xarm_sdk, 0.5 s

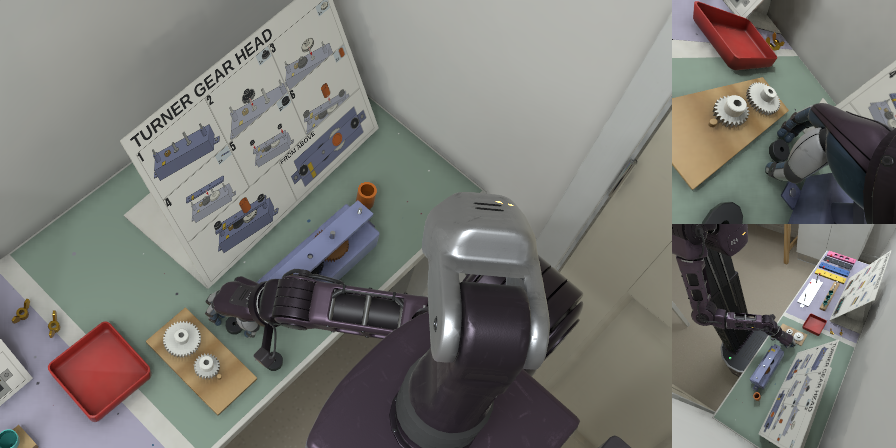R 406 -105 15, 1 0 -100, 96 27 1, 38, tips 13 14 104, 20 64 105, 5 65 106, -8 35 49, -18 34 45. Base. Camera 2 235 1323, 28 -39 -88, -72 -69 8
arm.set_servo_cartesian([405.9, -104.8, 15.1, 179.7, -0.1, 105.4])
arm.set_gripper_position(396)
arm.move_thumb(12.7, 14.3, 104.2)
arm.move_index(19.8, 64.1, 105.3)
arm.move_middle(4.9, 64.9, 105.6)
arm.move_ring(-8.0, 34.5, 49.5)
arm.move_little(-18.4, 34.0, 44.8)
base.move(0.0, 0.0, 0.0)

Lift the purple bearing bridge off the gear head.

arm.set_servo_cartesian([406.1, -104.7, 42.0, 179.7, -0.1, 105.2])
arm.set_gripper_position(465)
arm.move_thumb(12.6, 10.9, 104.2)
arm.move_index(19.8, 67.9, 105.2)
arm.move_middle(4.9, 68.4, 105.5)
arm.move_ring(-8.0, 34.4, 55.5)
arm.move_little(-17.9, 33.2, 49.3)
base.move(0.2, -0.1, 0.0)
